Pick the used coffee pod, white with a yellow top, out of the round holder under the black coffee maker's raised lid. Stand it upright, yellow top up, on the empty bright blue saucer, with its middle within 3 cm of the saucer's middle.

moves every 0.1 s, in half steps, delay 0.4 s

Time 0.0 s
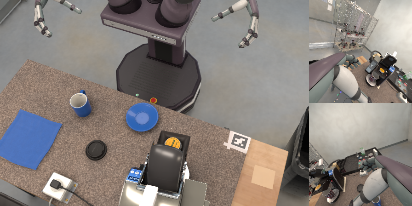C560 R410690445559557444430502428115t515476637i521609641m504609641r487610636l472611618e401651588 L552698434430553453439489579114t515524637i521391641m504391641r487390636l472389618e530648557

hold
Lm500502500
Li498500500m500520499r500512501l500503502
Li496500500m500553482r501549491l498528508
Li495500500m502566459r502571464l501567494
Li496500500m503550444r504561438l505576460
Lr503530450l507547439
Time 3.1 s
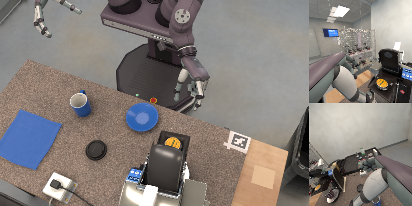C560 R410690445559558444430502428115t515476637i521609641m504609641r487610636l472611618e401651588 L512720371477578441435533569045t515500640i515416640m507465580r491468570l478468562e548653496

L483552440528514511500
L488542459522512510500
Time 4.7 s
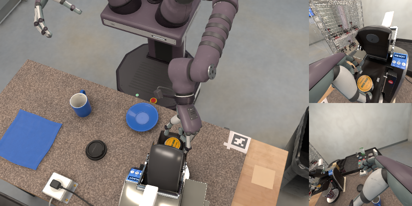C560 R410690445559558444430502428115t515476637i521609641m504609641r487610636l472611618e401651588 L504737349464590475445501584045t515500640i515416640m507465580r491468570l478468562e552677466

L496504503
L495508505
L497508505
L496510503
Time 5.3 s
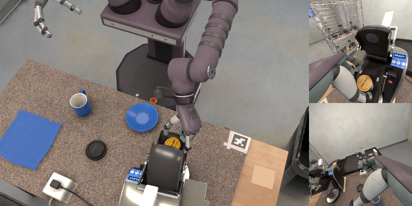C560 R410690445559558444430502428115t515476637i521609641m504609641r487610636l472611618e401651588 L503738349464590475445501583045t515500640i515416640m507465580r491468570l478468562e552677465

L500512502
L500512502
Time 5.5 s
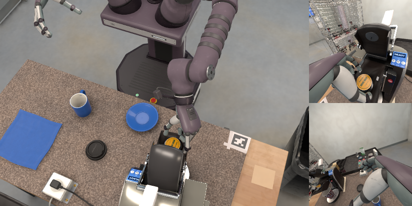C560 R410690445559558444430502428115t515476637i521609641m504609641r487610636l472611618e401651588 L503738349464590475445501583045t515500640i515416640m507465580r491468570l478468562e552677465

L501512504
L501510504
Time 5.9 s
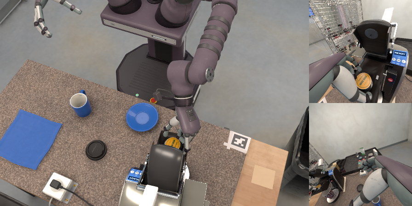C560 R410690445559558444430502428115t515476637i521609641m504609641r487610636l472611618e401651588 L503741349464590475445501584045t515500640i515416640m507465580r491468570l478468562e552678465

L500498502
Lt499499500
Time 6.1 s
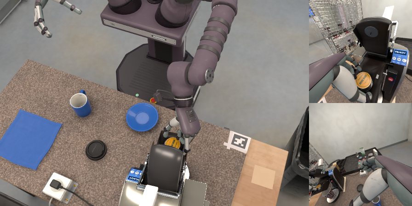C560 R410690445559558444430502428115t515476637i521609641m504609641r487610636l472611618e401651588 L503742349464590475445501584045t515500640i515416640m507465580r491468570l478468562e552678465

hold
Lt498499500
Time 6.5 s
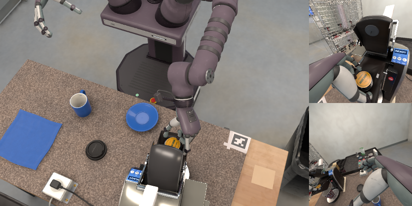C560 R410690445559558444430502428115t515476637i521609641m504609641r487610636l472611618e401651588 L503742349464590475445501584045t516500640i515416640m507465580r491468570l478468562e552678465

L500494502
L500492502t499496500i500505500
Lt500496500
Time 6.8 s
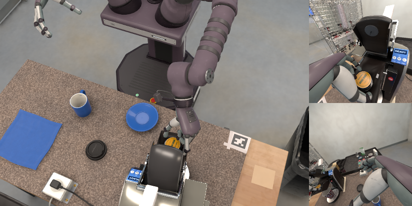C560 R410690445559558444430502428115t515476637i521609641m504609641r487610636l472611618e401651588 L503742349464590475445501584045t515500640i515416640m507465580r491468570l478468562e552678465

Li500505500
Lt501498500i500505500
Lt500498500i500505500
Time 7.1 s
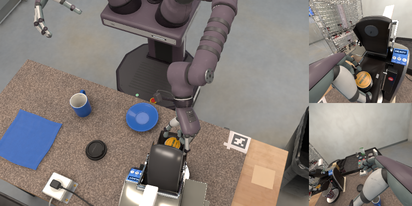C560 R410690445559558444430502428115t515476637i521609641m504609641r487610636l472611618e401651588 L503742349464590475445501583043t514499640i515417640m507465580r491468570l478468562e552678465

Li500504500
Lt500498500i500504500
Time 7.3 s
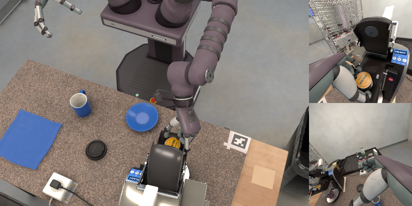C560 R410690445559558444430502428115t515476637i521609641m504609641r487610636l472611618e401651588 L503742349464590475445501583039t515496640i515421640m507465580r491468570l478468562e552678465

Lt500497500i500504500
Lt500496500i499504500
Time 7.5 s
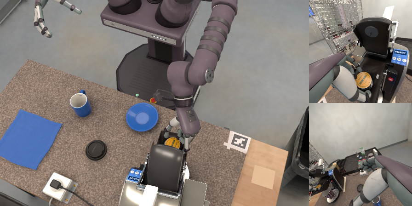C560 R410690445559558444430502428115t515476637i521609641m504609641r487610636l472611618e401651588 L503741349464590475445501583036t515495640i515424640m507465580r491468570l478468562e552678465

Lt500496500i499500500
Lt500496500
hold
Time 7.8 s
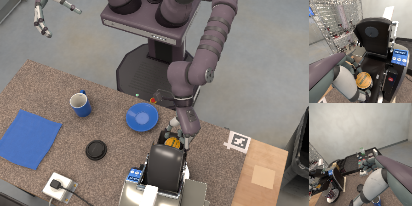C560 R410690445559558444430502428115t515476637i521609641m504609641r487610636l472611618e401651588 L503741349464590475445502583032t515493640i515427640m507465580r491468570l478468562e552678465

Lt500497500
Lt500497500
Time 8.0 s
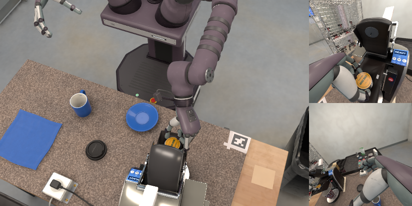C560 R410690445559558444430502428115t515476637i521609641m504609641r487610636l472611618e401651588 L503741349464590475445502584030t515491640i515426641m507465580r491468570l478468562e552678465

hold
Lt500497500
Li501504500m500500499r500500499
Lt500493499i501509498m500500496r500500496l500500497
Lt500489498i501513497
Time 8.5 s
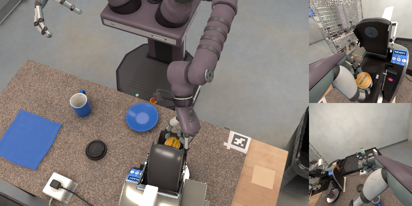C560 R410690445559558444430502428115t515476637i521609641m504609641r487610636l472611618e401651588 L503741349464590475445502584029t515489640i515426640m507465580r491468570l478468562e552678465

L500494502m500500496r500500496l500500497
L498488502t500491499m500500496r500499496l500499497
L498478502m500500496
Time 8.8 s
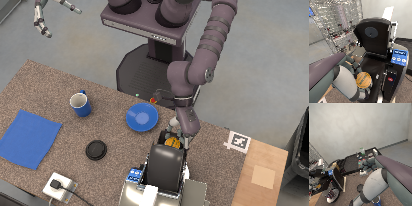C560 R410690445559558444430502428115t515476637i521609641m504609641r487610636l472611618e401651588 L503741349464590475445501584029t515489640i515426641m507465580r491468570l478468562e552678465

L499466504m500500496r500499497l500499497
L499452504m500500496r500499497l500499497
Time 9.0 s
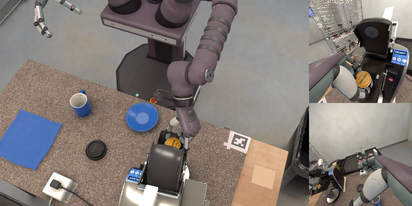C560 R410690445559558444430502428115t515476637i521609641m504609641r487610636l472611618e401651588 L503741349464590475445501584026t516487639i515427640m507465576r491468566l478468559e552678465

L500448502t501489499i501510498m500500496r500499497
L500442500m500499496r500499497l499499497
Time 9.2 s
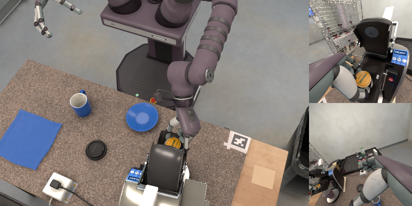C560 R410690444559558444430502428115t515476637i521609641m504609641r487610636l472611618e401651588 L503741349464590475445501583026t516487639i515427640m507465574r491467564l478467558e552678465

L500442502
L501448504m500499498r500499498l499499498
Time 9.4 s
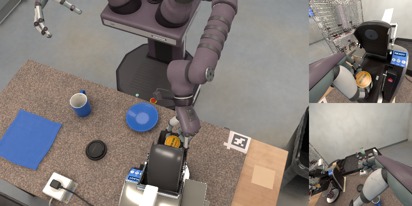C560 R410690445559558444430502428115t515476637i521609641m504609641r487610636l472611618e401651588 L503738349464590475445501583022t515485639i515432639m507465572r491466563l478467556e552677466

L499460504m500498498r499498498l500499499
L498476502
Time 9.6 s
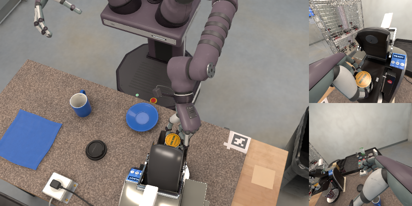C560 R410690445559558444430502428115t515476637i521609641m504609641r487610636l472611618e401651588 L503732349464590475445501583022t515485639i515432640m507465568r491465560l478466554e551676466

hold
hold
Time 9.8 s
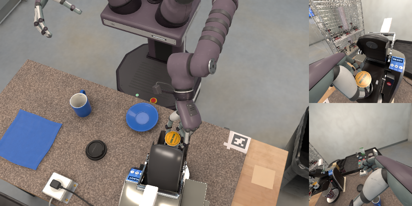C560 R410690445559558444430502428115t515476637i521609641m504609641r487610636l472611618e401651588 L503729349464590475445501583022t516485639i515432640m507464567r491465559l477466553e551675467

hold
L500494520
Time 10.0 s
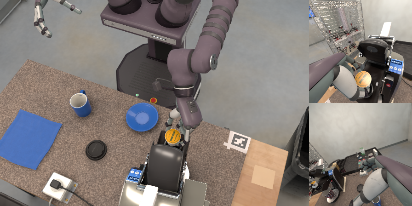C560 R410690445559558444430502428115t515476637i521609641m504609641r487610636l472611618e401651588 L503725349464590475445501583023t516485639i515432640m507463566r491464558l477465552e551675467

L499492539
L494490568498502500500
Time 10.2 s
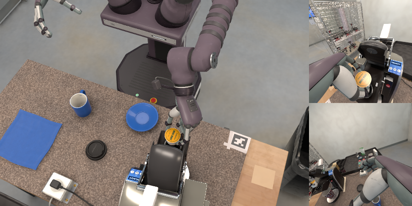C560 R410690445559558444430502428115t515476637i521609641m504609641r487610636l472611618e401651588 L503725349464590475445501584023t516485639i515432640m507462565r490463558l477465552e551675467

L490496591
L482508613498504500500
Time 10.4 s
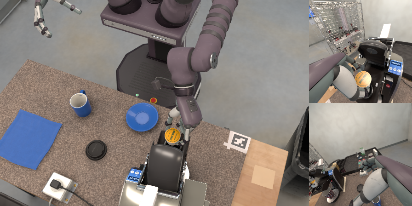C560 R410690445559558444430502428115t515476637i521609641m504609641r487610636l472611618e401651588 L503725349464590475445501584023t516485639i515432640m507462565r490463558l477465552e551674467

L474520623498504500500
L462534625498504500500
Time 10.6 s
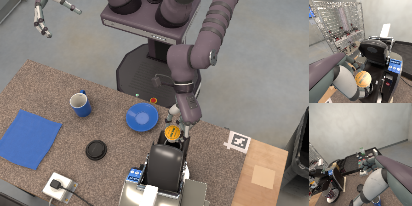C560 R410690445559558444430502428115t515476637i521609641m504609641r487610636l472611618e401651588 L502724354464590475445502584023t516485639i515432640m507462565r490463558l477465552e552671471

L455546620498504500500
L449558611500504500500
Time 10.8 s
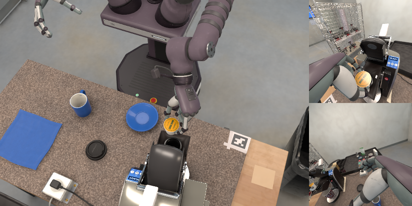C560 R410690445559558444430502428115t515476637i521609641m504609641r487610636l472611618e401651588 L501724363464590474446502584023t516485639i515432640m507462565r490463558l477465552e553665479

L446568604500504500500
L442578594500504500500
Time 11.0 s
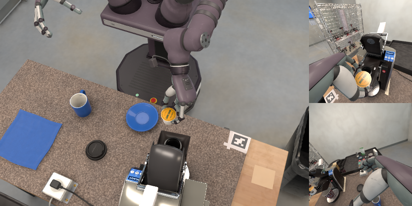C560 R410690445559558444430502428115t515476637i521609641m504609641r487610636l472611618e401651588 L497728376463589473447504585023t516485639i515432640m507462565r490463558l477465552e553660487

L439586587498504500500
L439594574498504498500
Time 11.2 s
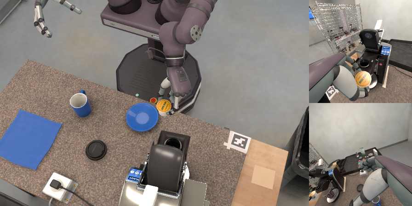C560 R410690445559558444430502428115t515476637i521609641m504609641r487610636l472611618e401651588 L493733386463589473448504585023t516485639i515432640m507462565r490463558l477465552e551656493

L441602566498504498500
L445610555498504500500
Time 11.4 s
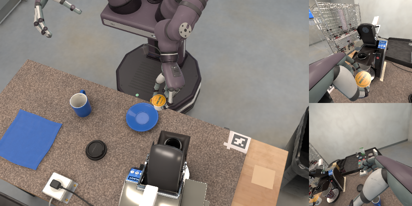C560 R410690445559558444430502428115t515476637i521609641m504609641r487610636l472611618e401651588 L489738392463589473449504586023t516485639i515432640m507462565r490463558l477465552e549655495

L450616546498504500500
L458622536496504501500e481562400
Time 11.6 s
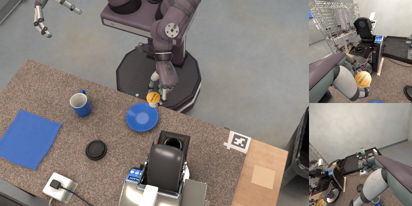C560 R410690445559558444430502428115t515476637i521609641m504609641r487610636l472611618e401651588 L483746398462589473450505586023t516485639i515432640m507462565r490463558l477465552e548655493

L467624529e481574396
L477620520496504501500
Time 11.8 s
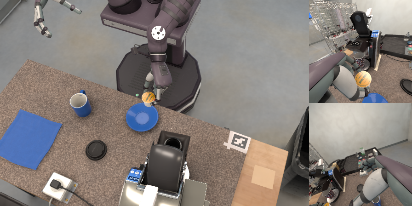C560 R410690445559558444430502428115t515476637i521609641m504609641r487610636l472611618e401651588 L478756403462589473451505587023t516485639i515432640m507462565r490463558l477465552e546657487

L484612513
L493596507
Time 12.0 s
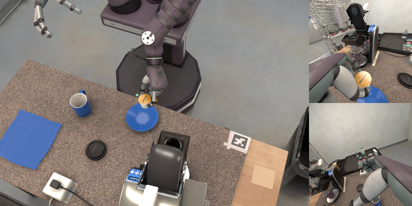C560 R410690445559558444430502428115t515476637i521609641m504609641r487610636l472611618e401651588 L474766407462588473452506588023t516485639i515432640m507462565r490463558l477465552e545662478

L497578505498502500500
L498554502
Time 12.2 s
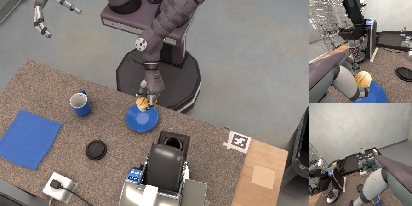C560 R410690445559558444430502428115t515476637i521609641m504609641r487610636l472611618e401651588 L472777408461588473453507588023t516485639i515432640m507462565r490463558l477465552e543669470

L500536502
L502518502
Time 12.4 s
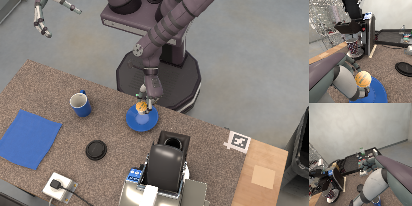C560 R410690445559558444430502428115t515476637i521609641m504609641r487610636l472611618e401651588 L471788409461588473454507588023t516485639i515432640m507462565r490463558l477465552e541675463

L502508502
hold
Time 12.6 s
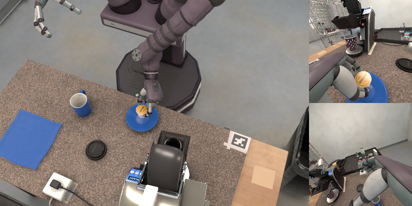C560 R410690445559558444430502428115t515476637i521609641m504609641r487610636l472611618e401651588 L471792409461588473454507589023t516485639i515432640m507462565r490463558l477465552e540679459

hold
hold
